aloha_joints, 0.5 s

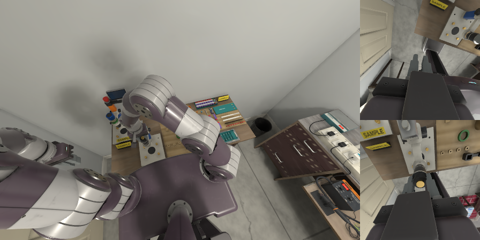R joints -49 39 6 104 -2 31 50, 332 118 267, 1 -1 -100, 0 -100 1, 33. L joints 47 -5 10 131 0 45 -39, 231 373 416, 1 0 -100, 14 -99 0, 13. Torso joints 920. Base. Camera 6 -16 931, 50 -14 -86, -27 -96 0
[0.823, -0.090, 0.168, 2.279, 0.006, 0.781, -0.686, 0.14, -0.851, 0.689, 0.099, 1.807, -0.028, 0.545, 0.870, 0.35, 0.920, 0.000, 0.000, 0.000]

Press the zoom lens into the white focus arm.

[0.823, -0.090, 0.168, 2.279, 0.006, 0.780, -0.686, 0.14, -0.844, 0.760, 0.136, 1.779, -0.011, 0.460, 0.850, 0.25, 0.921, 0.000, 0.000, 0.000]
